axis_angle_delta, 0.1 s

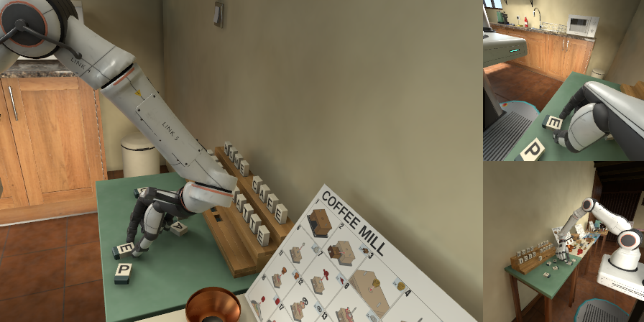R 475 -29 23, -46 -2 -89, -11 99 4, 13, tips 22 42 177, 23 90 179, 8 62 105, -14 57 94, -30 56 84. Base. Camera 424 -747 620, 36 81 -46, 93 -36 8

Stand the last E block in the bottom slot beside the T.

position: 0.0 0.0 0.0; gripper: 0.0; thumb: 0.0 0.4 -0.2; index: 0.0 -0.5 -0.3; middle: 0.0 0.0 -0.2; ring: 0.0 0.1 -0.1; little: 0.0 0.0 -0.2
base: 0.0 0.0 0.0
